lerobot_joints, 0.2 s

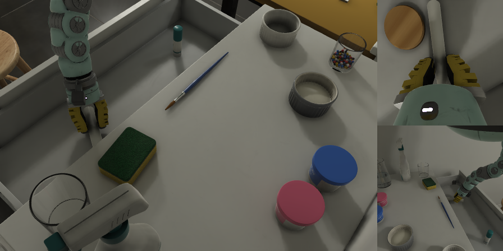R joints -63 -11 -1 21 30 -12 114, 229 136 686, -12 44 -89, 96 28 1, 19. Torso joints 703. Camera 85 630 1380, -9 -56 -82, -99 9 5
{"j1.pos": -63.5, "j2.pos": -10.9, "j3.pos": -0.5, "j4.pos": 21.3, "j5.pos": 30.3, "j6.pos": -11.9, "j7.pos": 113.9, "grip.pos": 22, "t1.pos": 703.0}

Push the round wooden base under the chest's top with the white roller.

{"j1.pos": -64.9, "j2.pos": -10.6, "j3.pos": -1.1, "j4.pos": 20.2, "j5.pos": 31.5, "j6.pos": -10.6, "j7.pos": 112.2, "grip.pos": 10, "t1.pos": 703.0}
